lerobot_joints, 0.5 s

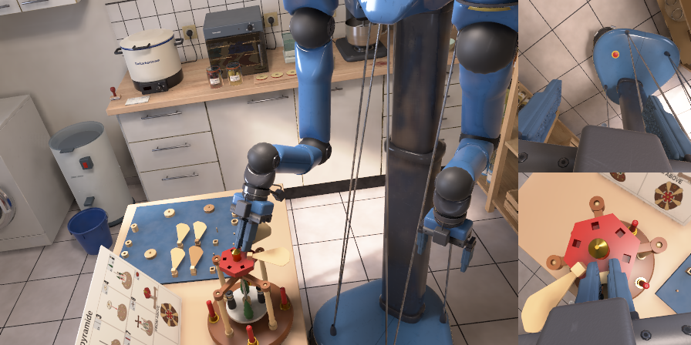R joints -11 1 124 -5 -92 7, 518 -146 256, 55 2 -84, 5 -100 0, 12. L joints 8 -34 143 0 -108 -8, 220 235 175, 0 0 -100, 0 -100 0, 94. Torso joints 829. Base. Camera 1005 470 1008, -56 -60 -57, -65 75 -14
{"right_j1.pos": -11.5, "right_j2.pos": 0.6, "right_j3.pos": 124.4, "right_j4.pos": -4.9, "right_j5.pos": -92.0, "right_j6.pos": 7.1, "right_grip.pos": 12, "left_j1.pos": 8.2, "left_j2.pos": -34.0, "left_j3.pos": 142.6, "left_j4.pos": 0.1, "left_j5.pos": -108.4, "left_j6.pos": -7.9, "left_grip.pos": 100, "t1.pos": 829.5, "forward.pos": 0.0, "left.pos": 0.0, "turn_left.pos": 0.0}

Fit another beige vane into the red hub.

{"right_j1.pos": -18.8, "right_j2.pos": 2.8, "right_j3.pos": 121.8, "right_j4.pos": -17.3, "right_j5.pos": -95.2, "right_j6.pos": 26.1, "right_grip.pos": 0, "left_j1.pos": 8.1, "left_j2.pos": -34.1, "left_j3.pos": 142.7, "left_j4.pos": 0.1, "left_j5.pos": -108.4, "left_j6.pos": -7.9, "left_grip.pos": 100, "t1.pos": 829.5, "forward.pos": 0.0, "left.pos": 0.0, "turn_left.pos": 0.0}
